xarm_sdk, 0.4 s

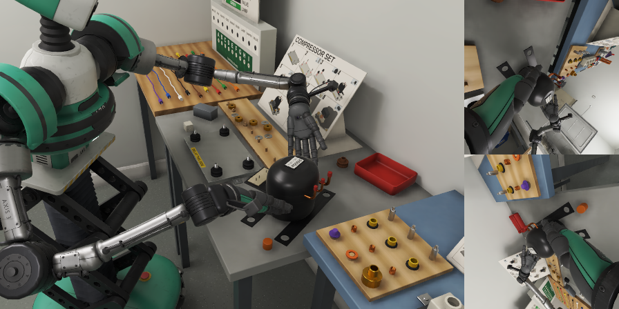R 574 -40 966, 28 93 25, 39 13 -91, 29, tips 55 104 75, 27 143 97, 4 153 102, -17 145 98, -40 123 85. L 621 150 968, -5 -97 24, -32 24 91, 29, tips 56 -104 74, 26 -143 97, 4 -153 102, -18 -143 100, -40 -123 86. Base. Camera 667 -755 1485, -21 81 -55, 97 25 -1
right.set_servo_cartesian([574.5, -39.7, 966.1, -74.5, -19.0, -21.9])
right.set_gripper_position(259)
right.move_thumb(55.1, 103.8, 74.6)
right.move_index(27.2, 143.0, 97.4)
right.move_middle(4.5, 153.0, 101.6)
right.move_ring(-17.4, 144.7, 97.5)
right.move_little(-39.8, 122.9, 85.2)
left.set_servo_cartesian([621.4, 149.6, 968.1, 75.2, -18.9, 2.2])
left.set_gripper_position(259)
left.move_thumb(55.8, -103.7, 74.4)
left.move_index(26.5, -143.0, 96.6)
left.move_middle(4.2, -153.0, 102.4)
left.move_ring(-17.8, -143.4, 99.7)
left.move_little(-40.0, -122.7, 85.8)
base.move(0.0, 0.0, 0.0)

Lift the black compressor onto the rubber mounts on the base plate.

right.set_servo_cartesian([577.8, -11.6, 965.1, -74.7, -18.9, -21.9])
right.move_thumb(55.1, 104.3, 74.7)
right.move_index(27.3, 142.7, 97.5)
right.move_middle(4.5, 153.8, 100.6)
right.move_ring(-17.5, 144.8, 97.4)
right.move_little(-39.9, 123.0, 85.0)
left.set_servo_cartesian([611.6, 122.0, 966.5, 75.2, -18.9, 2.2])
left.set_gripper_position(257)
left.move_thumb(56.1, -103.7, 73.9)
left.move_index(26.6, -142.7, 97.2)
left.move_middle(4.3, -153.0, 102.3)
left.move_ring(-17.5, -143.4, 98.8)
left.move_little(-39.9, -123.9, 83.5)
base.move(0.0, -0.1, 0.0)
